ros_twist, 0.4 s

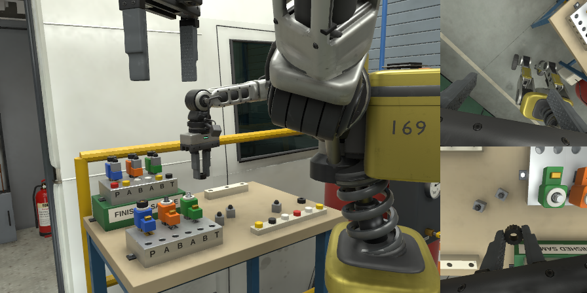R 412 -228 149, 0 -1 -100, 37 93 -1, 26. L 225 257 413, 0 0 -100, 0 -100 0, 110. Base. Camera 0 643 391, 37 -91 -17, -93 -37 -2

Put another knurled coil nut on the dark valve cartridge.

right_twist: {linear: {x: 0.073, y: 0.267, z: 0.001}, angular: {x: 0.01, y: -0.01, z: 1.86}}
right_gripper: {position: 0.000}
left_twist: {linear: {x: 0.000, y: 0.000, z: 0.000}, angular: {x: 0.00, y: 0.00, z: 0.00}}
left_gripper: {position: 0.110}
cmd_vel: {linear: {x: 0.000, y: 0.000}, angular: {z: 0.000}}
